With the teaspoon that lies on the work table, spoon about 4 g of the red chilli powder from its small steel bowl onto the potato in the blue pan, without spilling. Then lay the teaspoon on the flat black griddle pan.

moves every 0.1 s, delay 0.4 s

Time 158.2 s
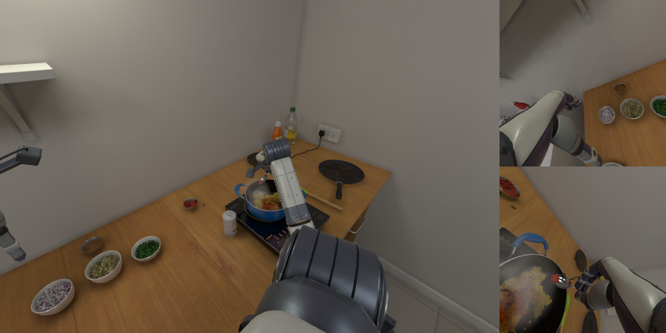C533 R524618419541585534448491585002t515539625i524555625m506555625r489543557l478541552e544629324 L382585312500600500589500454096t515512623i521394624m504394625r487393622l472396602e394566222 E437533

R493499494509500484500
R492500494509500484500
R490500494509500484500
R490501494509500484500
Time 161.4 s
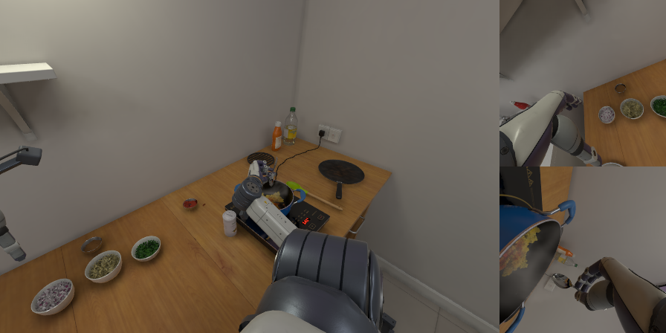C533 R521615412580522555444497583002t515539625i524555625m506555625r489543557l478541552e552631313 L382585312500600500589500454096t515512623i521394624m504394625r487393622l472396602e394566222 E437533

hold
hold
hold
hold
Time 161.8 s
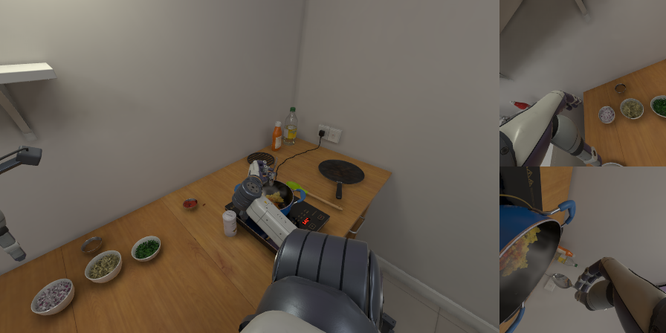C533 R521615412580522555444497583002t515539625i524555625m506555625r489543557l478541552e552631313 L382585312500600500589500454096t515512623i521394624m504394625r487393622l472396602e394566222 E437533

hold
hold
hold
hold
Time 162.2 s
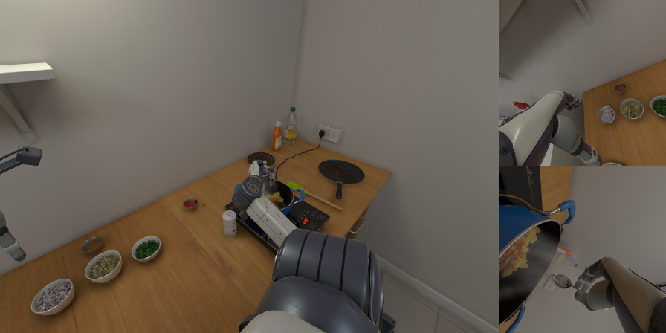C533 R521615412580522555444497583002t515539625i524555625m506555625r489543557l478541552e552631313 L382585312500600500589500454096t515512623i521394624m504394625r487393622l472396602e394566222 E437533

hold
hold
hold
hold
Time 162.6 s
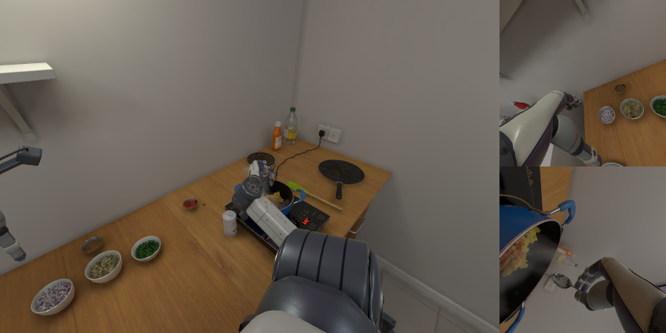C533 R521615412580522555444497583002t515539625i524555625m506555625r489543557l478541552e552631313 L382585312500600500589500454096t515512623i521394624m504394625r487393622l472396602e394566222 E437533

hold
hold
hold
hold
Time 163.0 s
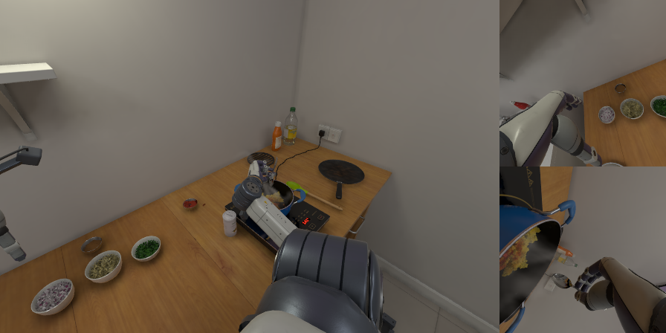C533 R521615412580522555444497583002t515539625i524555625m506555625r489543557l478541552e552631313 L382585312500600500589500454096t515512623i521394624m504394625r487393622l472396602e394566222 E437533

hold
hold
hold
hold
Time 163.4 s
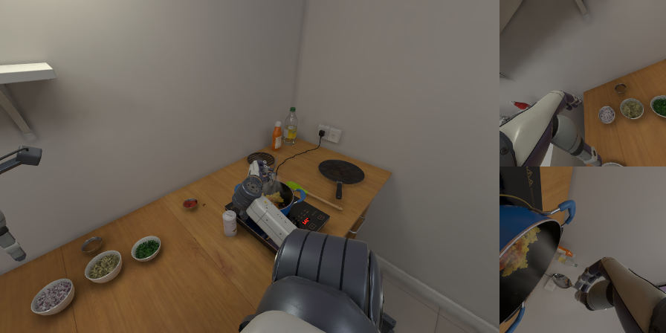C533 R521615412580522555444497583002t515539625i524555625m506555625r489543557l478541552e552631313 L382585312500600500589500454096t515512623i521394624m504394625r487393622l472396602e394566222 E437533

hold
hold
hold
hold
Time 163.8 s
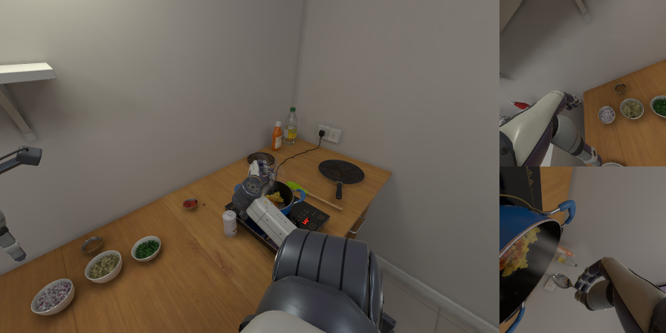C533 R521615412580522555444497583002t515539625i524555625m506555625r489543557l478541552e552631313 L382585312500600500589500454096t515512623i521394624m504394625r487393622l472396602e394566222 E437533

hold
hold
hold
hold
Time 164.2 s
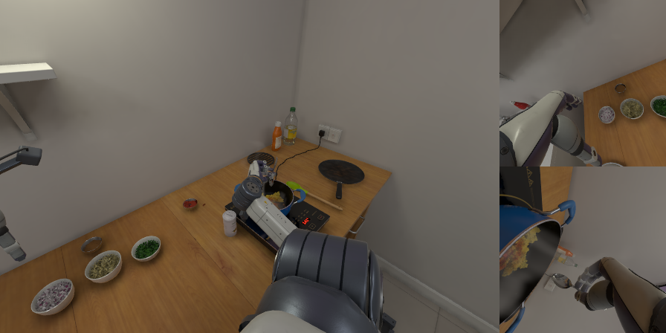C533 R521615412580522555444497583002t515539625i524555625m506555625r489543557l478541552e552631313 L382585312500600500589500454096t515512623i521394624m504394625r487393622l472396602e394566222 E437533

hold
hold
hold
hold
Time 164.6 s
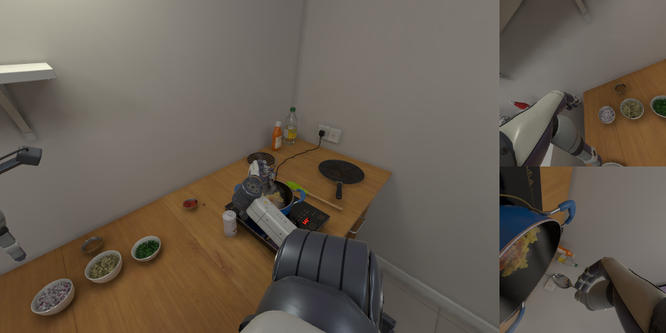C533 R521615412580522555444497583002t515539625i524555625m506555625r489543557l478541552e552631313 L382585312500600500589500454096t515512623i521394624m504394625r487393622l472396602e394566222 E437533

hold
hold
hold
hold
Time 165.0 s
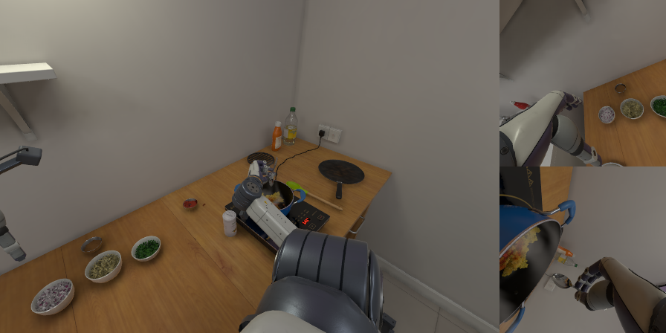C533 R521615412580522555444497583002t515539625i524555625m506555625r489543557l478541552e552631313 L382585312500600500589500454096t515512623i521394624m504394625r487393622l472396602e394566222 E437533

hold
hold
hold
hold
